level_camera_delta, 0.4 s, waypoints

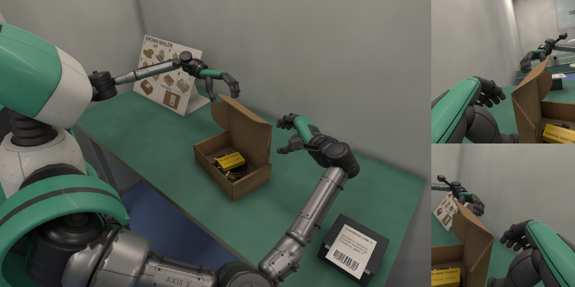R 166 467 589, -43 73 53, 15 -52 84, 62, tips 15 8 124, 21 85 125, 4 85 125, -12 86 122, -28 88 109. L 9 467 823, 30 73 -62, -83 52 21, 61, tips 15 -9 124, 21 -85 125, 4 -85 125, -13 -86 122, -28 -88 109. Base. Camera 668, -3 63 77, 100 5 0

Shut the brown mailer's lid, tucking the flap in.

R457507529501499499499t500500500i500500500m500500500r500500500l500500500 L507506449500501497501t500500500i500500500r500500500l500500500 B500500500
